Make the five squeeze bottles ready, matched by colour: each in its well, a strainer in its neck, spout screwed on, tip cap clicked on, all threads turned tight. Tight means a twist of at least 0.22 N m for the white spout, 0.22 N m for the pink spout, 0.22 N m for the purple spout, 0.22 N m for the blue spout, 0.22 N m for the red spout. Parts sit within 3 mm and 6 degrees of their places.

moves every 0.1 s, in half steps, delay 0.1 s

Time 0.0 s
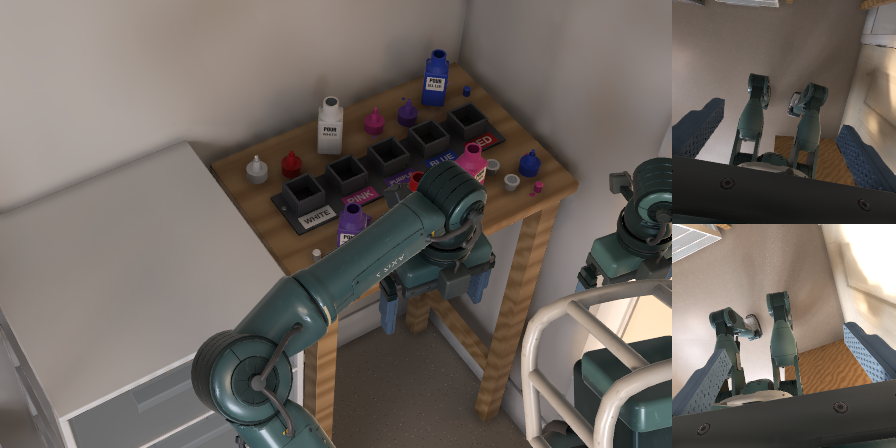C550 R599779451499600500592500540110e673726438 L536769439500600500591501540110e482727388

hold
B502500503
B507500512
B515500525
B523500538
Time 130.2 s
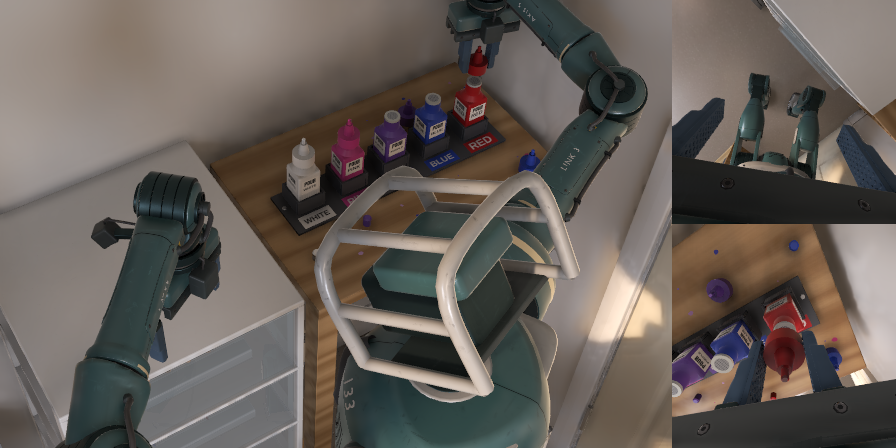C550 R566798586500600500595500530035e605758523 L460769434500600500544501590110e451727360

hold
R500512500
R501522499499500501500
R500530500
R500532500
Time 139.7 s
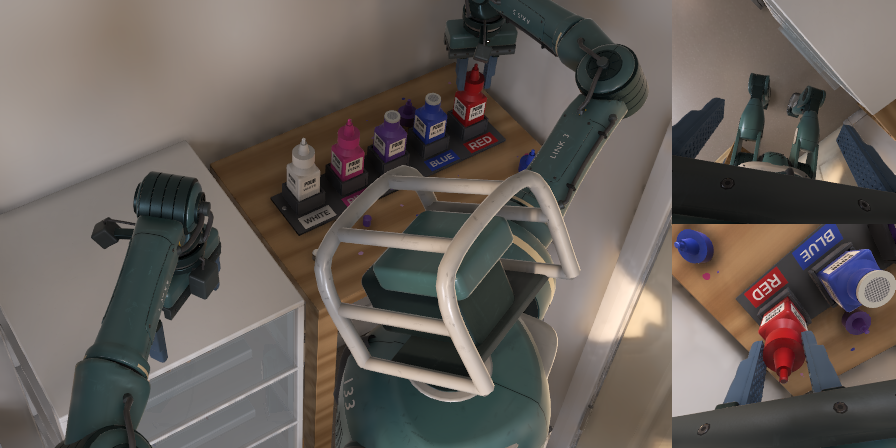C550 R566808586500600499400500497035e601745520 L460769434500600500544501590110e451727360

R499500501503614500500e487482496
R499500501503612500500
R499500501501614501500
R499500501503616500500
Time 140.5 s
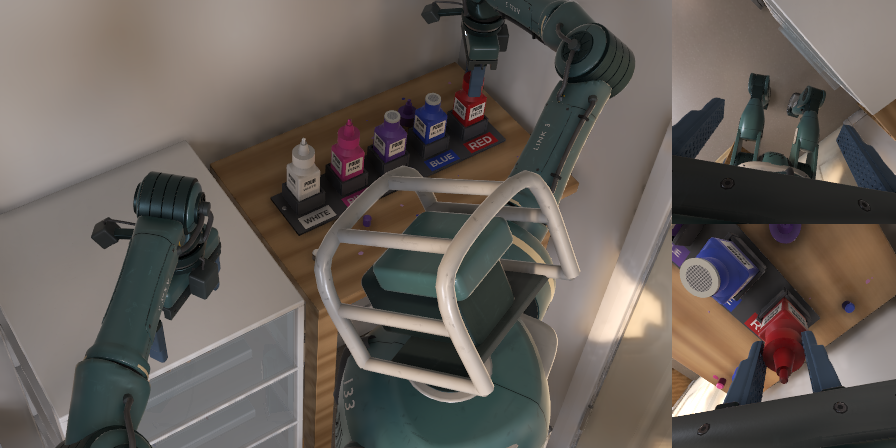C550 R566809585500600499507501600034e592734519 L460769434500600500544501590110e451727360

R499500501503584500500
R499500501503548500500
R499498501503518500500
hold
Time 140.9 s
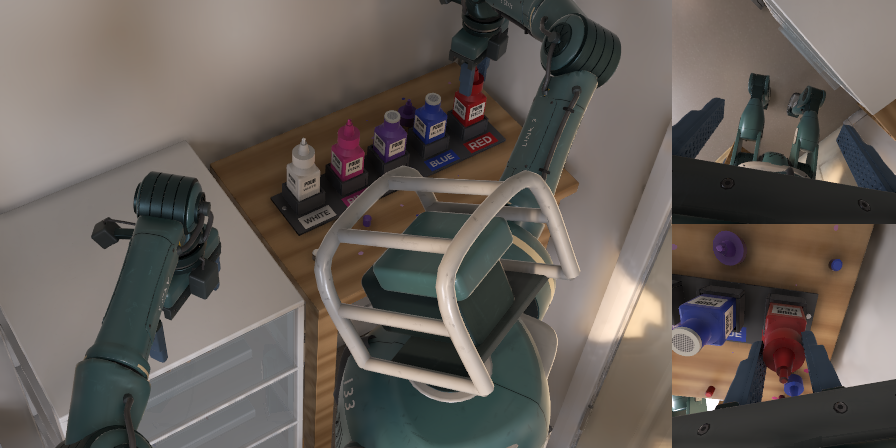C550 R566809585500600499562501579034e587730518 L460769434500600500544501590110e451727360

hold
R500500503501500501511
hold
hold
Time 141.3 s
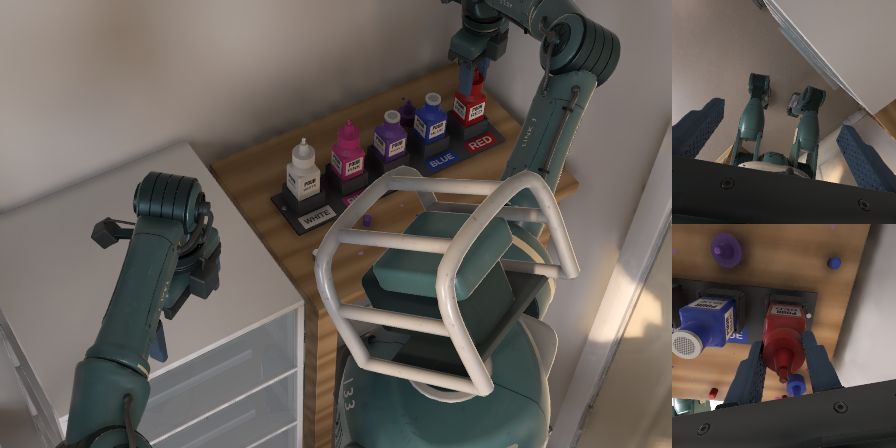C550 R566809586500600499563501578034e587730518 L460769434500600500544501590110e451727360

hold
R501500499500494500500
R501500499500466500500
R500500500499434499500
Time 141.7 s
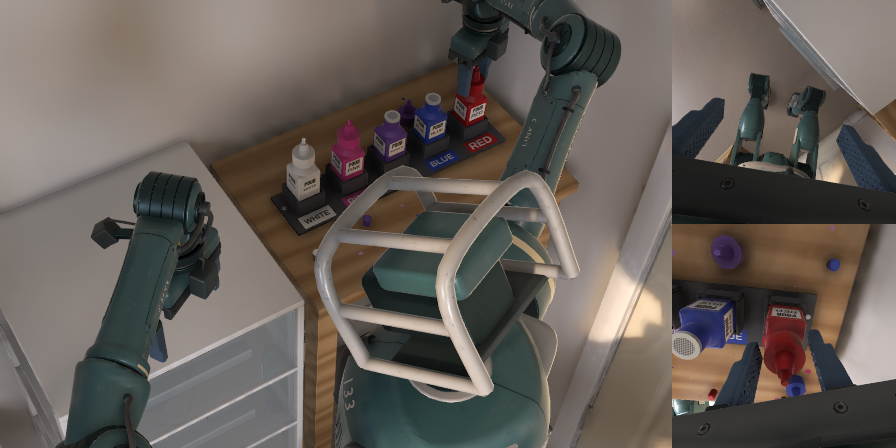C550 R566809586499600499562501579045e587730518 L460769434500600500544501590110e451727360

R500500500499408499500
R500500500500394500500
R500500500499388501500
R500502500497386500500
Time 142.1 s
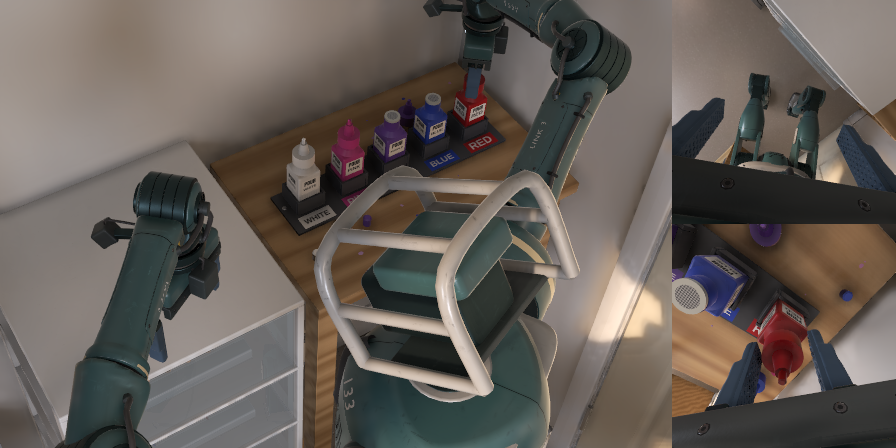C550 R566808586500600500505500600045e592734518 L460769434500600500544501590110e451727360

R501502499499386499500e530532507
R501500499500386500500
R500500500499386501500
R500500500497386500500
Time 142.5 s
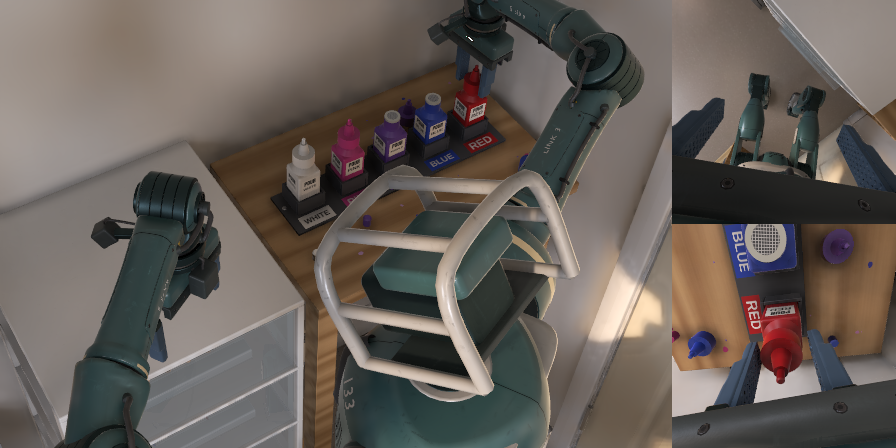C550 R566808586500600500430500571045e598740519 L460769434500600500544501590110e451727360

R500500500499386499500
R500500500500386500500
R500500500499386501500
R500502500497386500500
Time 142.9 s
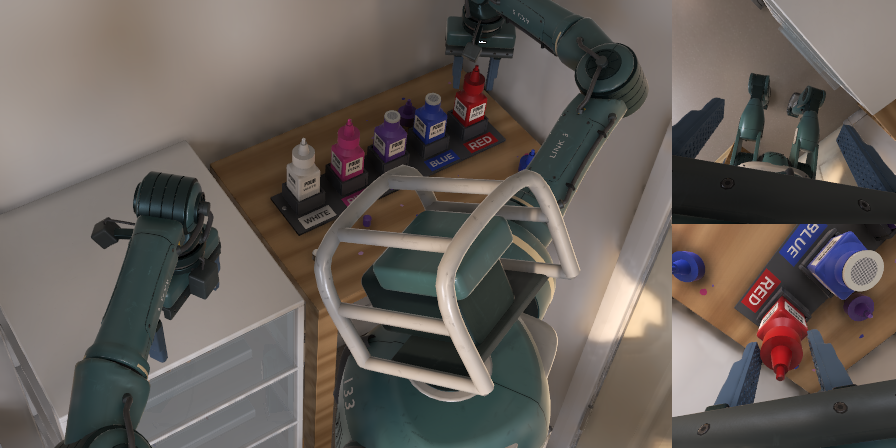C550 R566808586500600500400500496045e602745520 L460769434500600500544501590110e451727360

R501502501497384500500
R500500500499386501500
R500500500499386501500
R501500499500388500500
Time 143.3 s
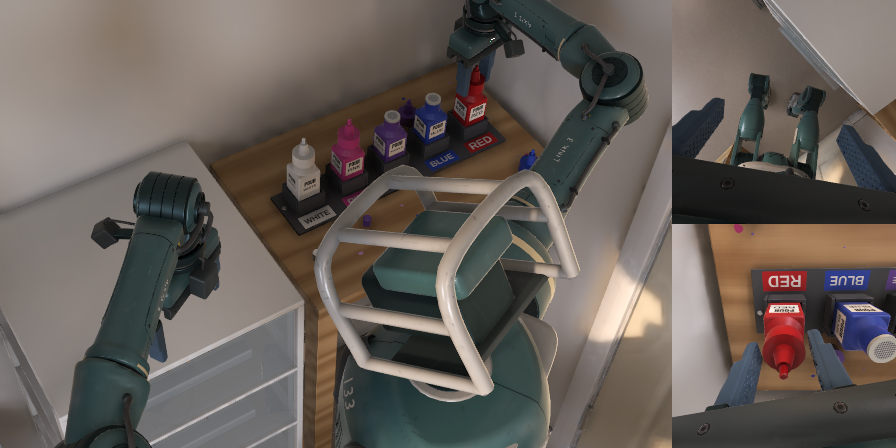C550 R566809586500600499437499423045e604750521 L460769434500600500544501590110e451727360

R500500500500398500500
R500500500500416500500
R500500500499450499500
hold
